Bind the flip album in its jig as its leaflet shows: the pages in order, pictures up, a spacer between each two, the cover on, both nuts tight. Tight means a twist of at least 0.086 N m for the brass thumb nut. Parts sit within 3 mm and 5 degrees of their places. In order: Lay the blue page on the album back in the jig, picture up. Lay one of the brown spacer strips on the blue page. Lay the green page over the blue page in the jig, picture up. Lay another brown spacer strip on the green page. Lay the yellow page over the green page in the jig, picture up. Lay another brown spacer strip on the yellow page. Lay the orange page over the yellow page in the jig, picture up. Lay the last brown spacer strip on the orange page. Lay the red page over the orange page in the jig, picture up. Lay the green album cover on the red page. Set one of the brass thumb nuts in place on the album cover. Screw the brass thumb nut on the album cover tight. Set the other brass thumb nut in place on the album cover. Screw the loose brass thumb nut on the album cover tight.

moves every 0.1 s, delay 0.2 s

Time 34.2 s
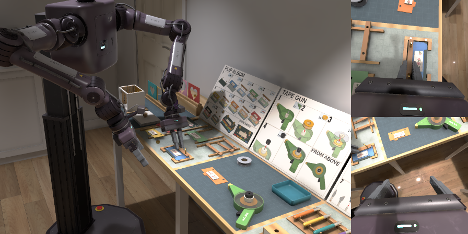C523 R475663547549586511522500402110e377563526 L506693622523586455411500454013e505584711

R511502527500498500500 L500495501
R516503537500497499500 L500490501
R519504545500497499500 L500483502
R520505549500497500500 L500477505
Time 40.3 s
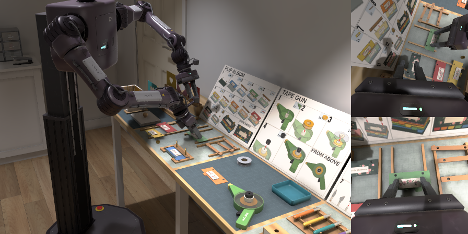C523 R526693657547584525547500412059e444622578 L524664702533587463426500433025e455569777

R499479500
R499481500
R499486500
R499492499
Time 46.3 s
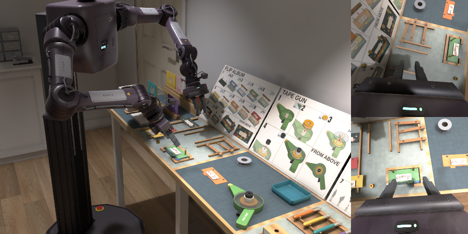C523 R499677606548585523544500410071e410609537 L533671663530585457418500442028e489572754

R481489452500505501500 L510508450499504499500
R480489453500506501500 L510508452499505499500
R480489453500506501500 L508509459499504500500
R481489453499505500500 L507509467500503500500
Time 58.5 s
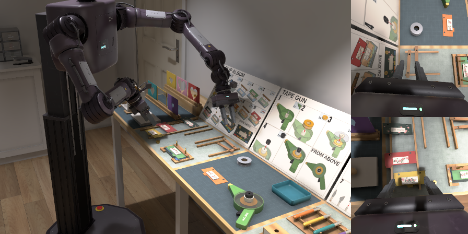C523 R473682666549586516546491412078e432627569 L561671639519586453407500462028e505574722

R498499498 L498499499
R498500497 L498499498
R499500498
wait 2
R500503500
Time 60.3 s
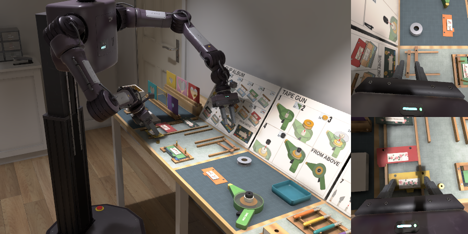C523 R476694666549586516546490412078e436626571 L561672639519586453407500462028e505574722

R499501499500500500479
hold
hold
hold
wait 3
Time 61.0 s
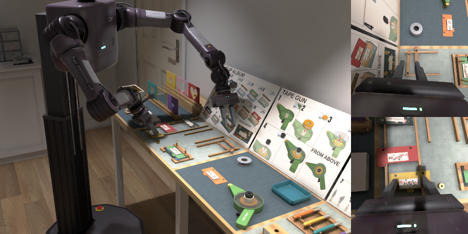C523 R476694666549586516546490412063e436626571 L561672639519586453407500462028e505574722

hold
R499500499500500500497
R499499499
R499496499
R499490500
R499485500
R499481499
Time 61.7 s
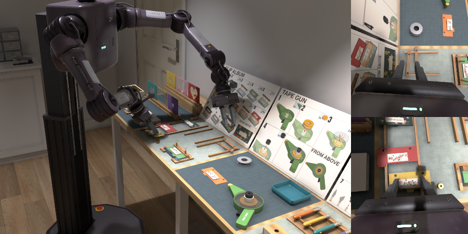C523 R476693666549586516546490412059e436626571 L561672638519586453407500462028e505574722

R499480499
R499484500
R499489500
R499494499
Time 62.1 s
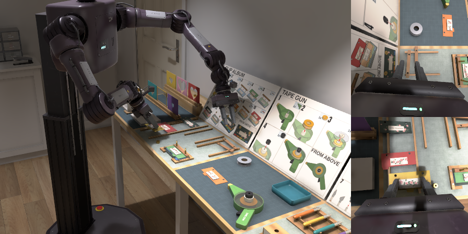C523 R476686666549586516546490412059e433627570 L561672639519586453407500462028e505574722

hold
hold
R501495495
R504490489
R508487479
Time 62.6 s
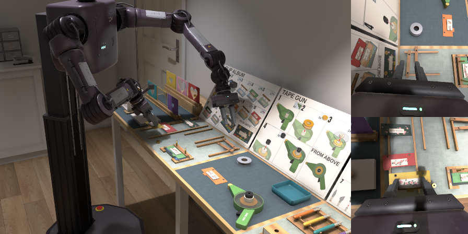C523 R476683666549586516546490412059e432628570 L561672639519586453407500462028e505574722

R513486470501500500500
R518491461502500501500e465504482
R520496455502500501500
R520499452502500501500
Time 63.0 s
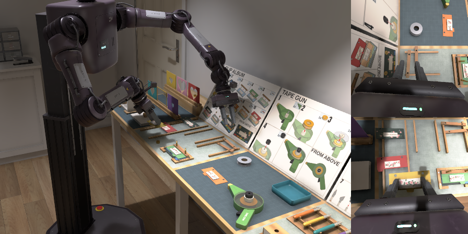C523 R480678657549586516546491412059e424629564 L561672639519586453407500462028e505574722

R522500451503500502500
R522502452503501502500
R522503453502501501500
R520504459502500501500
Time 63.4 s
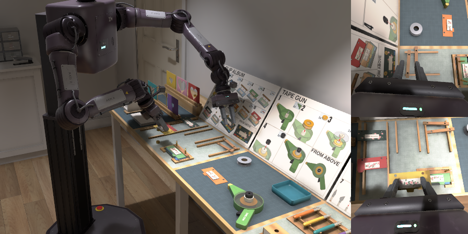C523 R488677639547586519546494412059e412628557 L561672638519586453407500462028e505574722

R515507466502500501500
R509509478e498497495
R505510489e499501500
R501507497e500501502
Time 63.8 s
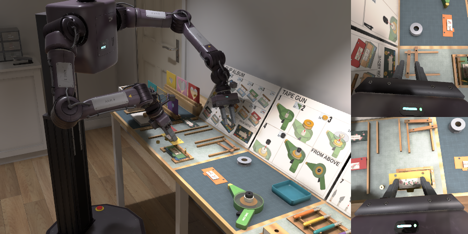C523 R499679618544587523546500411059e410623550 L561672638519586454407500462028e505574722

R499503499500500500500
R499501500
hold
hold
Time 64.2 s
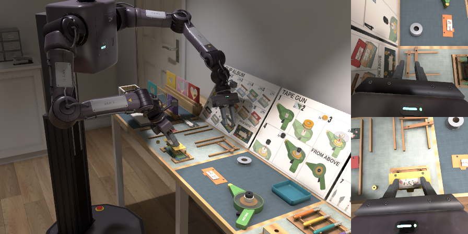C523 R500683615544587523546500411059e409623550 L561671638519586454407500462028e505574722

hold
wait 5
R500499501
hold
hold
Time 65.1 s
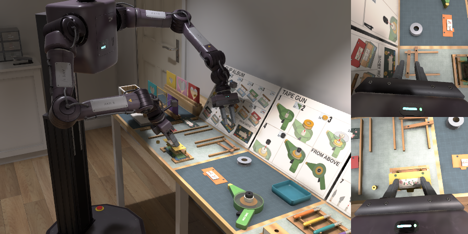C523 R500683615544587523546500411059e409623550 L561672638519586454407500462028e505574722

hold
R500500501
R503500503
R506501504
R506502504
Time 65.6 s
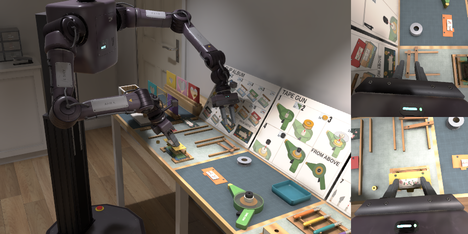C523 R500683616544587523546500411059e409623550 L561672638519586454407500462028e505574722

R504504503
R502504502
R500506500
R499508500
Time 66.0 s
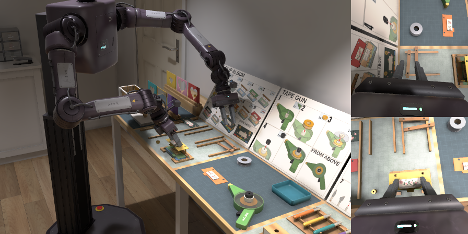C523 R503684617544587523546500411059e412624552 L561672638519586454407500462028e505574722

R499509500
R499510500
R498510500
R499509500
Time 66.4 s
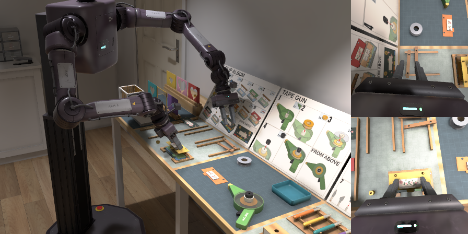C523 R504687617544587523546500411059e412625552 L561672638519586454407500462028e505574722

R500504500
hold
hold
R499499500500500500512 L499503500499500500500
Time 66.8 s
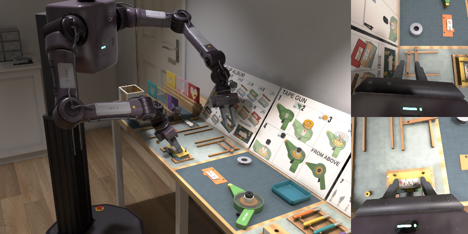C523 R504691617544587523546500411059e411625553 L561672638519586454407500462028e505574722

L499509500498500499500
R499495500 L498514500498500499500
R499490500 L498517501498500499500
R501482497 L499515500498500499500
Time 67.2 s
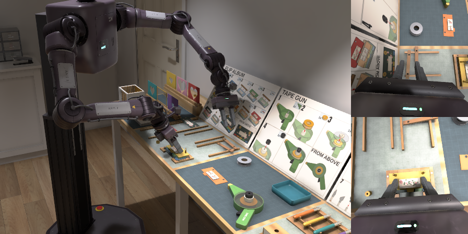C523 R503691617544587523546500411070e411625553 L561674638520586452407500462028e505575722

R504476493500500500507 L499512501
R511476484500501500500 L498507500
R518479474 L498503500
R523485465500501500500
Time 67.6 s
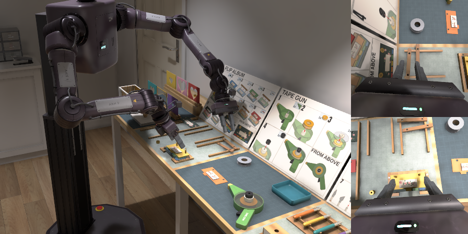C523 R505682615544587523546500411078e412624551 L561681639520584450407500462028e504580721

R527490459500501500500e513492496
R529493457500501500500 L499499500
R529494458500502500500
R529494457500502500500
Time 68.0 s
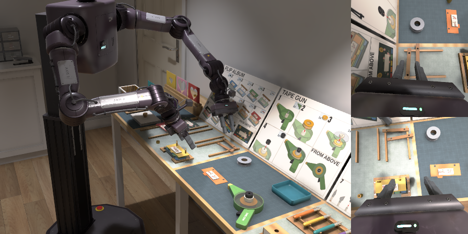C523 R516677599545587522544500410078e417620548 L561682638520584450407500462028e504580721

R528493458500502500500
R525494462
R522494467
R515496477500501499500
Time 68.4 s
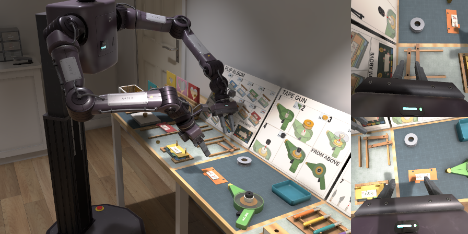C523 R529674580545587521542501409078e424615547 L561682638520584450407500462028e504580721

R508497487
R503498495
hold
R499499500
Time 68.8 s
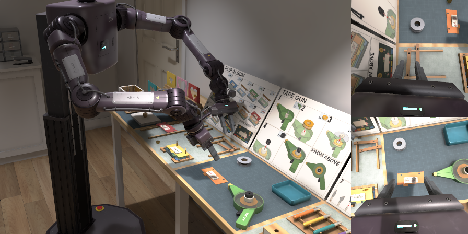C523 R536673571546586521541501409078e429612546 L561682638520584450407500462028e504580721

L499499501499500500500
hold
hold
L500503499
L500507498
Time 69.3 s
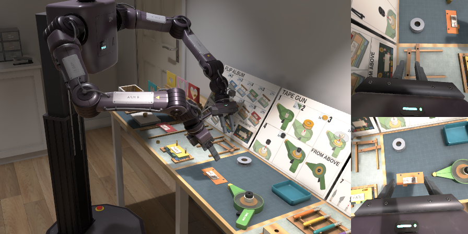C523 R536673570546586521541501409078e429611546 L561681638520584450407500462028e504580721

L500512496
L502517496501499499500
L501518496
L500516498
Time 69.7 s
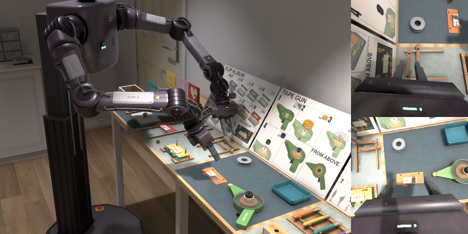C523 R536673570546586521541500409078e429611546 L561684638520584450407499462028e504583719

L499512500
L499508501
L499504500
hold
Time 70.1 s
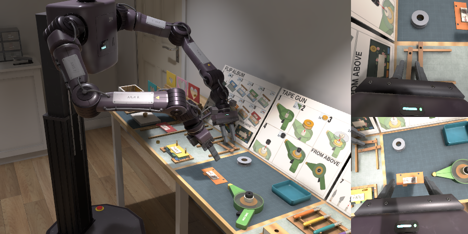C523 R536673570546586521541500409078e429611546 L562692636521584451408500461028e504588714

L499500501
L499499501500500500483
L499499501
hold
